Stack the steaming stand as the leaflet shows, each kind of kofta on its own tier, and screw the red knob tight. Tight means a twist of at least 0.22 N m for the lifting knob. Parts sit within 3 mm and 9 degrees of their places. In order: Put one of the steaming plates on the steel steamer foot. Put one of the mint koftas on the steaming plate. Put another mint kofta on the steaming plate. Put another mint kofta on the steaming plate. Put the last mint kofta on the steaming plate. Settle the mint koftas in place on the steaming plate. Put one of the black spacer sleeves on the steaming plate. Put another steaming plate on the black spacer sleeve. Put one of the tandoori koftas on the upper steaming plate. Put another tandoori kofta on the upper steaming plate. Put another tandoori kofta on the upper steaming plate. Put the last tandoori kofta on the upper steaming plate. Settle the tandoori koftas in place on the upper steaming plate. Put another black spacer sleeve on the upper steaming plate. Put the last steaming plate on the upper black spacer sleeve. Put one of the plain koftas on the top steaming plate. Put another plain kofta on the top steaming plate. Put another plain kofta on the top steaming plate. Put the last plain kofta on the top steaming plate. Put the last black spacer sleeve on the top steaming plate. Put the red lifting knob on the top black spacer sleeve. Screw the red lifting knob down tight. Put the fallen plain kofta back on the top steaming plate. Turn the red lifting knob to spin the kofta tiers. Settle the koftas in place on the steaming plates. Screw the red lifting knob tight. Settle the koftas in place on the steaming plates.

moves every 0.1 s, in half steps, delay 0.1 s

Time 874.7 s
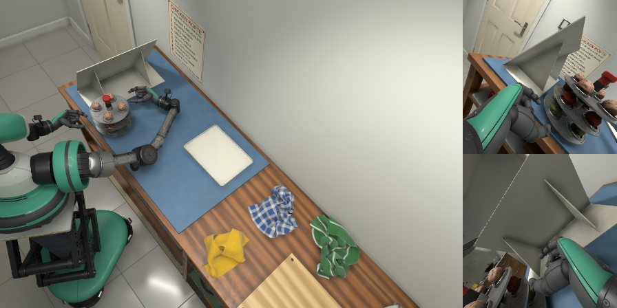C559 R412813513405503468468499595029t516516625i515577625m506543574r490540566l478539559e439811426 L359826476595531504505500400029t515483624i515422626m506457574r490459566l478461559e236807417

hold
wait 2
L508500500
L520500503
L531498503
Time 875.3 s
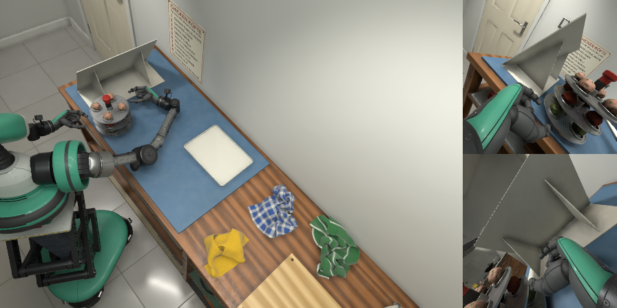C559 R412813513405503468468499595029t516516625i515577625m506543574r490540566l478539559e439811426 L360826476595531504505500400029t515483624i515422626m506457574r490459566l478461559e237808418

L537498506
L537498506e532504519
L531500506e528502518
L525500503e521502513
